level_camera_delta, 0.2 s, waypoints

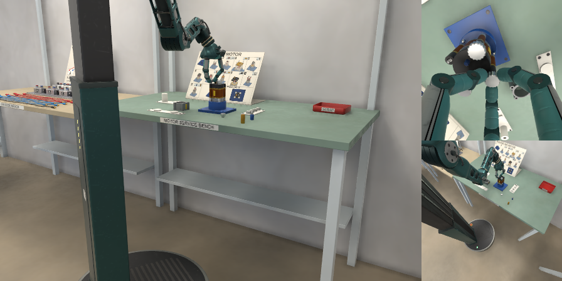R 1 165 1671, -1 100 0, -100 -1 -8, 16, tips 0 -16 151, 15 9 152, -14 8 151. Base. Camera 1166, 0 26 96, 100 0 0

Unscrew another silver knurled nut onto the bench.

R500500499501437500485t500510495i485491492m513492493 B500500500
